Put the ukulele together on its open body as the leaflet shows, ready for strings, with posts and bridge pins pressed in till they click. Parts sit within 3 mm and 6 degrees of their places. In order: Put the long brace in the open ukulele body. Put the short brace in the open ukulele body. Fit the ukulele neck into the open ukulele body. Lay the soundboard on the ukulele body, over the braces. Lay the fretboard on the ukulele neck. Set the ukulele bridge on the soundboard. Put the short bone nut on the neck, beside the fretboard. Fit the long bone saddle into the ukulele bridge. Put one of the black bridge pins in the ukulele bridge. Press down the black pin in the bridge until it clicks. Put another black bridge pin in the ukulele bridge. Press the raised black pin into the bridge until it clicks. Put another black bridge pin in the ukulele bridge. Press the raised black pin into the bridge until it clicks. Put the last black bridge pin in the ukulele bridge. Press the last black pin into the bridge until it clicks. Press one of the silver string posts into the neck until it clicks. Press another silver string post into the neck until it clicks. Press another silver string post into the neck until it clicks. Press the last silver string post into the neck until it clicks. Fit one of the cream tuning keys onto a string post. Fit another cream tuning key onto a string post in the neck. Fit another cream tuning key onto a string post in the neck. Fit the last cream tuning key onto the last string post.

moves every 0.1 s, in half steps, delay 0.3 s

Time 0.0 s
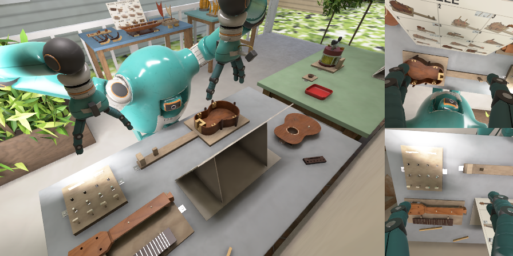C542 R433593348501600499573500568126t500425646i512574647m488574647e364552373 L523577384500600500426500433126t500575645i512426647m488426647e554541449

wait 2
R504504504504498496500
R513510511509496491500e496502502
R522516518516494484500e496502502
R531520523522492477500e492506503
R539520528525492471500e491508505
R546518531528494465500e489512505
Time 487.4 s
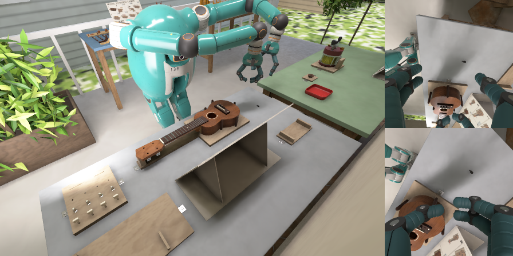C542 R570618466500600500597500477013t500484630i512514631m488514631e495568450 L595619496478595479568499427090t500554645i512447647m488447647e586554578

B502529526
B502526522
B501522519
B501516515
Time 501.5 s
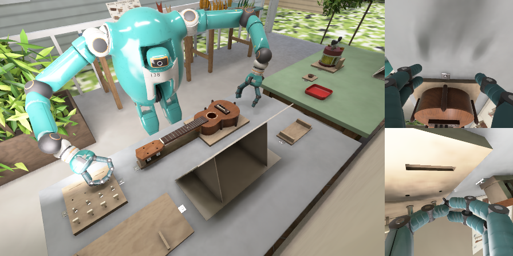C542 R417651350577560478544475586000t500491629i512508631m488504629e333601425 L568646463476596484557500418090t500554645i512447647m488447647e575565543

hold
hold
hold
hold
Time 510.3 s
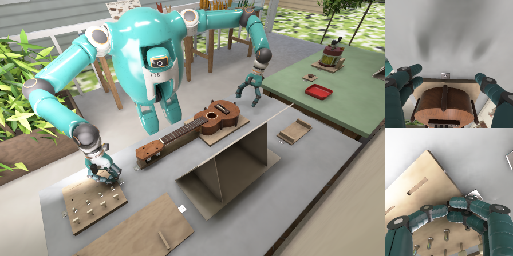C542 R413656349498599490600503504000t500490629i512509631m488504628e356586401 L568646463476596484557500418090t500554645i512447647m488447647e575565543

R500488500
R502476502
R511464507500502500500
R526454517t500502499m500501500
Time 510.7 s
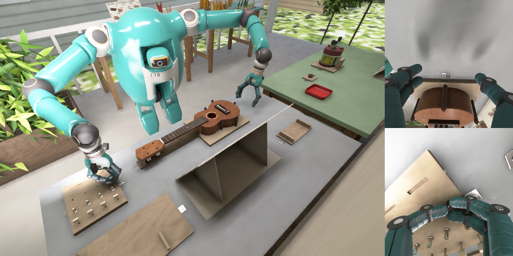C542 R413656349498599490600502504000t500490629i512509631m488505629e356586401 L568646463476596484557500418090t500554645i512447647m488447647e575565543

R548446533500506500500
R570444546500508500500
R583450557500510500500
R590458562500510500500
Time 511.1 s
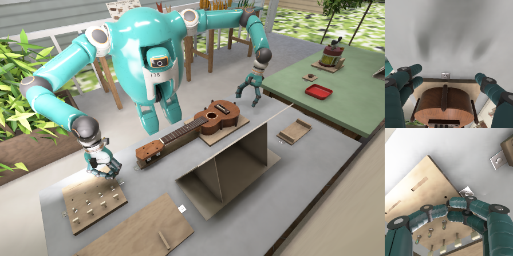C542 R416648351498599490600502503000t500490629i512509631m488505629e356583400 L568646463476596484557500418090t500554645i512447647m488447647e575565543

R594464564500508500500
R596468563500508500500
R596472565500510500500
R596474567502510500500e586492480
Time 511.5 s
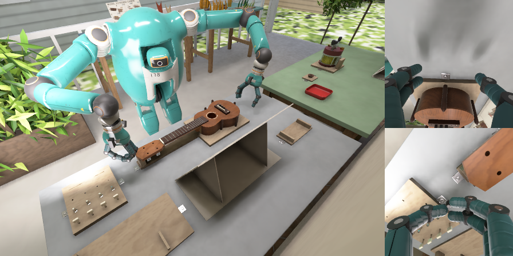C542 R433637362497599489600502496000t500490629i512509631m488505629e365583396 L568646463476596484557500418090t500554645i512447647m488447647e575565543

R596478567502508500500e590478482
R596480567500508500500e593468487
R598482567500508500500e598468495
R598484565500508500500e601468502
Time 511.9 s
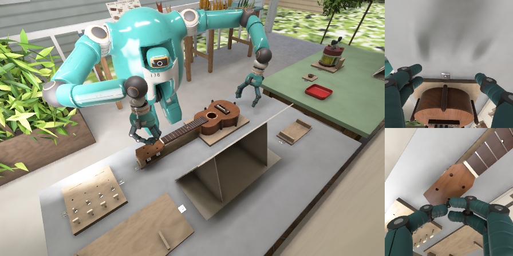C542 R454631377497599490599502489000t500490629i512509631m488506629e382584392 L568646463476596484557500418090t500554645i512447647m488447647e575565543

R596490567500508500500e602482510
R598490567500508498500e603492520
R599492569500508498500e604490528
R598492567500508498500e603474534
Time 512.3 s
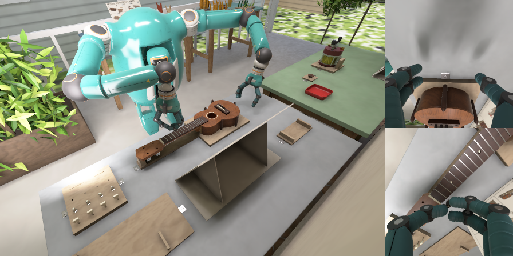C542 R475627392495599490598503483000t500490629i512509631m488506629e404577391 L568646463476596484557500418090t500554645i512447647m488447647e575565543

R596498567500508500500e602478545
R596502567498508500500t500502500i500495497e599490557
R599506569498508498500e596498565
R598510567500510498500t500503499i500495496m500499500e593498574
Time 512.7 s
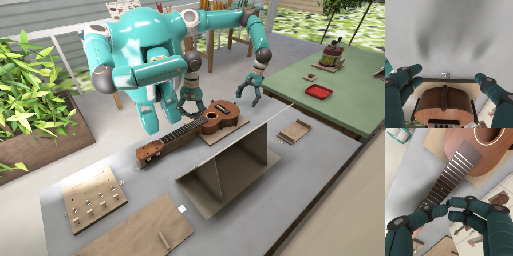C542 R497625407495599490597502476000t500490629i512509631m488506629e427574397 L568646463476596484557500418090t500554645i512447647m488447647e575565543

R594518566500510498500t500503498i500494496e588500582
R587524560498508498500t500504498 L500498500
R572532548498506498500m500498499
R552536536498506498500t500504497
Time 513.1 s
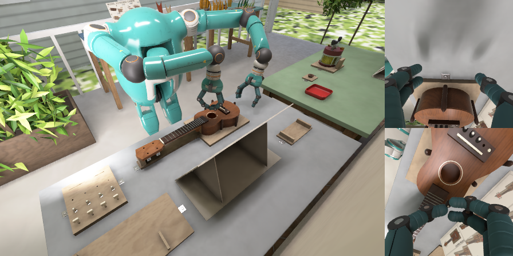C542 R519626422494599490595503470000t500490630i512509631m488505629e450572411 L568646463476596484557500418090t500554645i512447647m488447647e575565543

R533534522t500505497i500493495
R517526510
R508514503
R502504502500500498500
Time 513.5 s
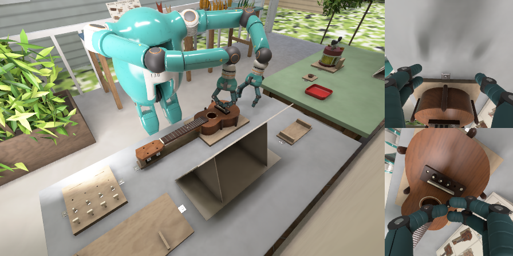C542 R535633433493599489593502464000t500490630i512509631m488504629e464574430 L568646463476596484557500418090t500554645i512447647m488447647e575565543

hold
R500500498
hold
R502502500
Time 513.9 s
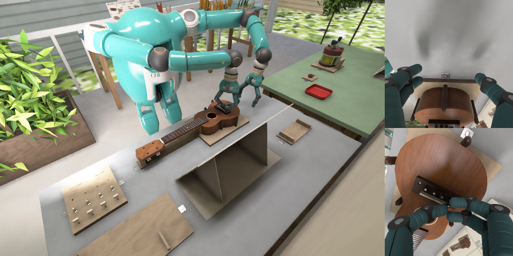C542 R537637435494599489593502464000t500490630i512509631m488503629e466575434 L568646463476596484557500418090t500554645i512447647m488447647e575565543

R502506500
R502506502
R500506500
R500502500
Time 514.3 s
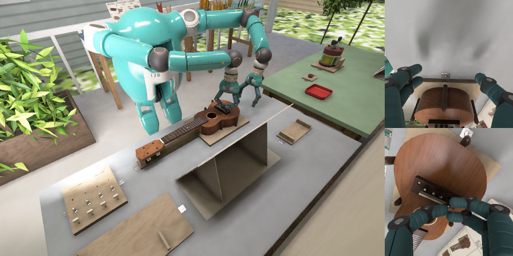C542 R537637435494599489593501464000t500490630i512509631m488503629e466575434 L568646463476596484557500418090t500554645i512447647m488447647e575565543

hold
hold
R500500500500506500500
R500498500500510500500
R500496500500508500500
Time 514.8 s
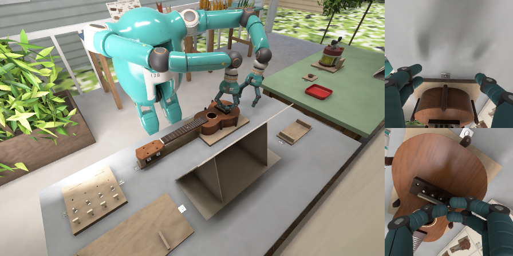C542 R537638435494599489593501464000t500490630i512509631m488503629e466576435 L568646463476596484557500418090t500554645i512447647m488447647e575565543

R500498500500508500500
R500502500
R500504500
hold
